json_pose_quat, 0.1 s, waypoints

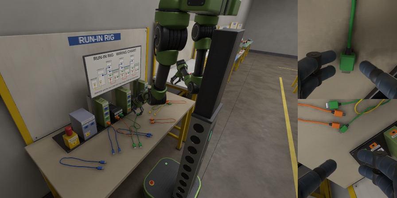R 345 -450 247, 41 8 -91, 41 87 26, 28, tips 0 -23 146, 12 22 147, -12 22 147. L 480 -39 30, 5 -11 -99, 92 39 0, 31, tips 0 25 145, 12 -23 146, -12 -23 147. Base. Camera -255 831 843, 50 -71 -50, -80 -60 5
{"right": {"position": [0.345, -0.450, 0.247], "rotation": [0.193, 0.236, 0.948, 0.088], "gripper": 0.028, "thumb": [0.000, -0.023, 0.146], "index": [0.012, 0.022, 0.147], "middle": [-0.012, 0.022, 0.147]}, "left": {"position": [0.480, -0.039, 0.030], "rotation": [0.050, 0.550, 0.833, -0.034], "gripper": 0.031, "thumb": [0.000, 0.025, 0.145], "index": [0.012, -0.023, 0.146], "middle": [-0.012, -0.023, 0.147]}, "base": [0.000, 0.000, 0.000]}

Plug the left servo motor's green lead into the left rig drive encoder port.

{"right": {"rotation": [0.194, 0.235, 0.948, 0.086], "index": [0.012, 0.023, 0.147], "middle": [-0.012, 0.023, 0.147]}, "left": {"position": [0.480, -0.039, 0.017], "rotation": [0.051, 0.551, 0.832, -0.034], "gripper": 0.022, "thumb": [0.000, 0.021, 0.145], "index": [0.012, -0.019, 0.146], "middle": [-0.012, -0.018, 0.147]}}
